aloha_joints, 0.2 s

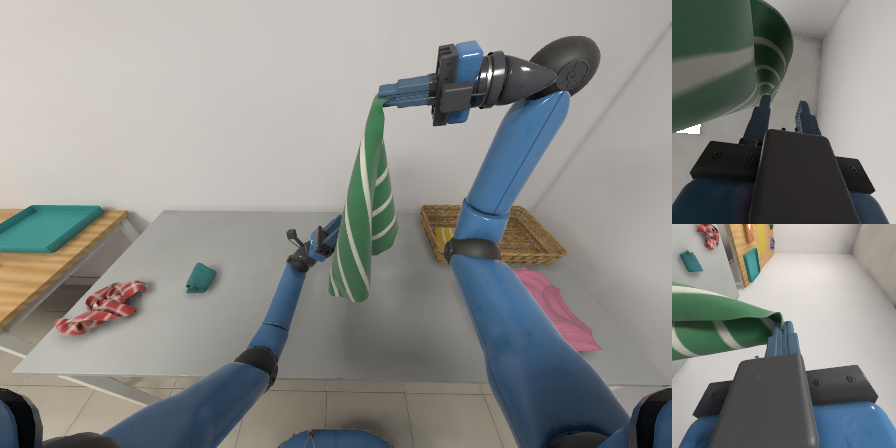R joints 12 69 109 89 -100 -104, 521 -82 1512, 21 96 -17, -15 21 97, 2. L joints -10 25 68 141 -80 83, 584 -15 1172, 2 -64 77, 100 3 0, 36. Torso joints 668. Base. Head 0 42. Camera 114 0 1600, 74 0 -67, 0 -100 0
[-0.177, 0.442, 1.184, 2.457, -1.400, 1.443, 0.38, 0.202, 1.201, 1.901, 1.546, -1.743, -1.808, 0.02, 0.668, 0.000, 0.000, 0.000, 0.000, 0.734]

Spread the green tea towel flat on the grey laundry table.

[-0.192, 0.415, 1.243, 2.501, -1.359, 1.430, 0.38, 0.202, 1.201, 1.902, 1.546, -1.743, -1.808, 0.00, 0.668, 0.000, 0.000, 0.000, 0.000, 0.736]
